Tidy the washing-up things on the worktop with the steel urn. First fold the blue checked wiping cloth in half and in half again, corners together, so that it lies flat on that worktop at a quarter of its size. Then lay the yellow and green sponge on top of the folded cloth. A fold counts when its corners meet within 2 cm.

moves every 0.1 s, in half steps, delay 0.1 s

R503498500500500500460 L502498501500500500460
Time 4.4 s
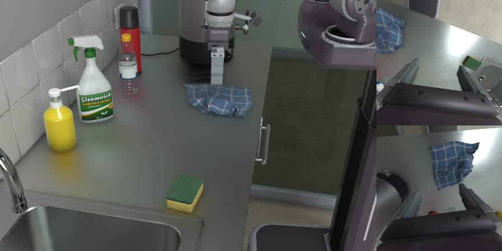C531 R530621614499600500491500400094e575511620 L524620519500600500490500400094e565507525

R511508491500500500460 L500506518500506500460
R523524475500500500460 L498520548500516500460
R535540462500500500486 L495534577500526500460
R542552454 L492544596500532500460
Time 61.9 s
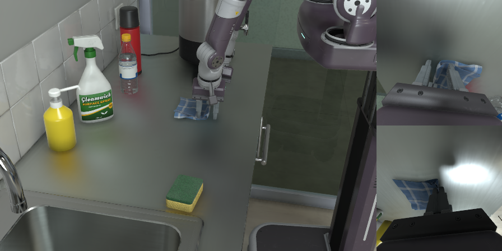C531 R524675583480595476598517487003e569560609 L521677566499597524401497511040e550558545

hold
L500502500500500500493
L494502500
L492502501500500500482
L490502502
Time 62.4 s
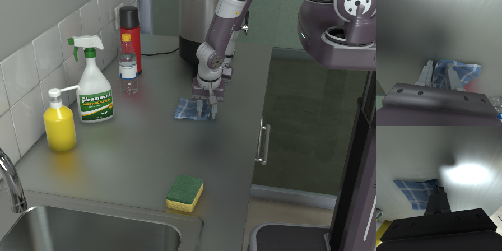C531 R524675583480595476598517487003e569560609 L520677566499597524401496511033e550558545

L492502501500500500490
L492502501
L494502500500500500494
L499502502500500500494
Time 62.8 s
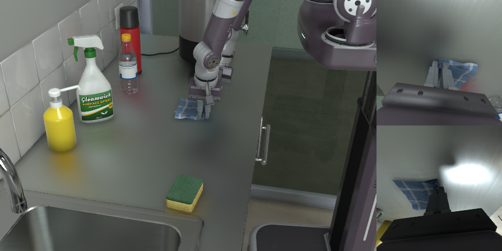C531 R524675583480595476598517487003e569560609 L518677566499597525401496511011e549559545

hold
L500500500
hold
L500502500
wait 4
L500500500
hold
L500502500
hold
hold
hold
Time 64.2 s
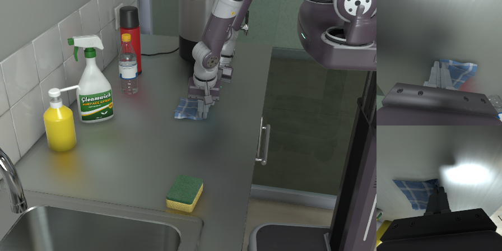C531 R524675583480595476598517487003e569560609 L518677566499597525401497511004e548559545

hold
hold
L500500500
hold
hold
L500502500
hold
hold
hold
hold
L501500498
hold
L500502500
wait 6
L500500500
hold
hold
L501502498
hold
hold
hold
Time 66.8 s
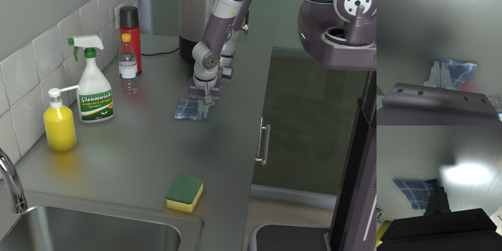C531 R524675583480595476598517487003e569560609 L518677566499597525401496511004e548559545

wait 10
R506474500501500496500 L506476500498502499500
R510446498499500492500 L511450499498502496500
R525426495497502482500 L527430496499502492500
R543420492496502473500 L551424493499504486500
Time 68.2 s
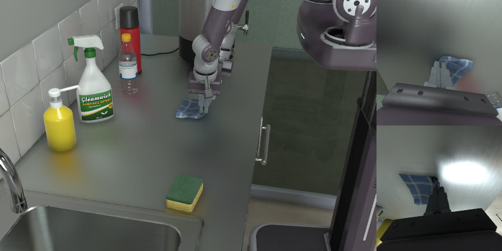C531 R526666583486596476598510486003e568551609 L520668566503597524401500512004e550550545

R559422489496502468500 L570424488498504480500
R568430487493502465500 L583430486497504476500
R577438487493502465500 L588438486496504473500
R584446485494502466500 L594444485496504473500
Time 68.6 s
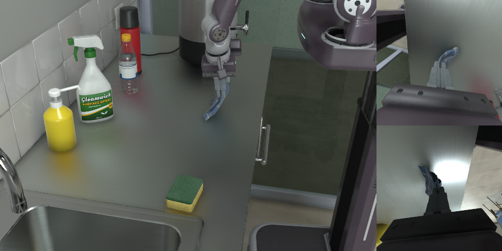C531 R537652581506596472598490485003e569540609 L534655564515596522402512515004e555539544

R591454483494502466500 L597452485496502471500
R596462482493500468500 L598460483495500469500
R596472482493500468500 L596474482493502468500
R594484482493500468500 L594484482493502468500
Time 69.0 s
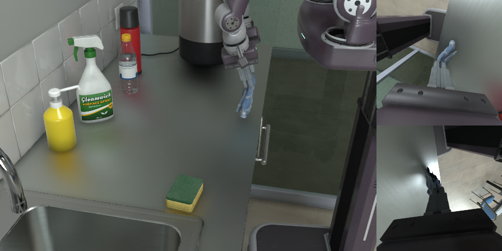C531 R556643577526591468593468485003e575533609 L553646560534592519406532515004e561530542

R583500486493500468500 L584500485493500468500
R568512487493500471500 L570512488495500469500
R549524489494500479500 L552522491495500478500
R532528493496500489500 L532526493496500489500
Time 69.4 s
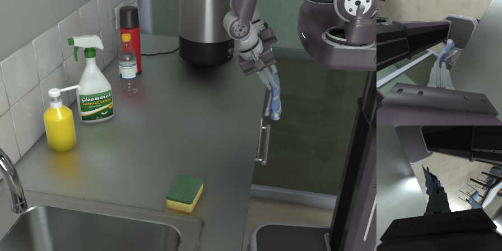C531 R572644574544582465585449486003e575534608 L569647557553583515416552513004e560532543

R517518499 L517518496498500496500
L508506499
R504498501500500500500
hold
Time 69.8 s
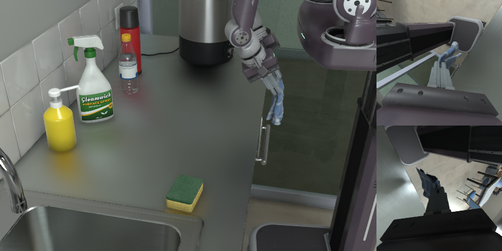C531 R575648574547581464583446487003e573538607 L572650557556582515417555513004e557536544

hold
hold
hold
hold
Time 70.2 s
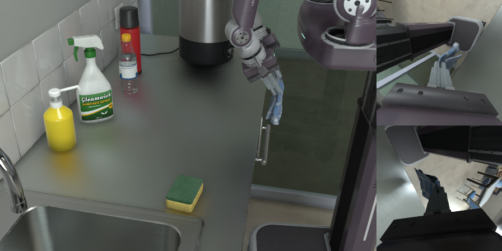C531 R575647574547581464583446487003e573538606 L572650557556582515417555513004e557536544

hold
hold
hold
hold
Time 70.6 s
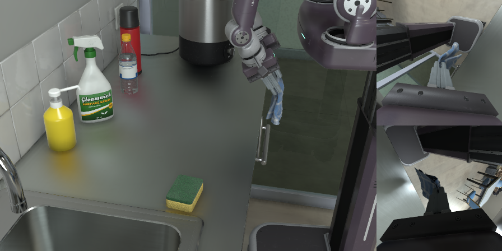C531 R575647574547581464583446487003e573538606 L572650557556582515417555513004e557536544

hold
hold
hold
hold
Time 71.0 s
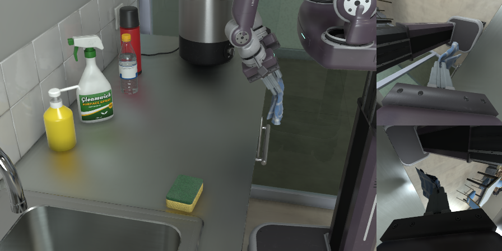C531 R575647574547581464583446487003e573538606 L572650557556582515417555513004e557536544

hold
R481488504502498510500 L481486504502500510500
R455476507503498521500 L457474508505500522500
R431474510505498528500 L436474511507498529500
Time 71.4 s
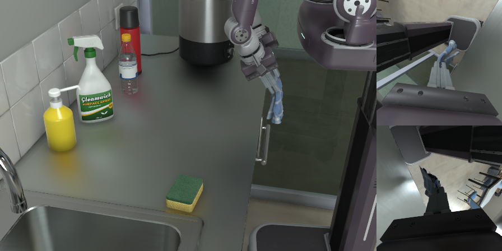C531 R572646574544583465585450487003e574537607 L569648557552584516415550513004e558535544

R417480514507498529500 L420480514507498529500
R403486515508496528500 L404486518508496528500
R392490516505496528500 L394488520506496526500
R388496518505496528500 L392492519506498526500
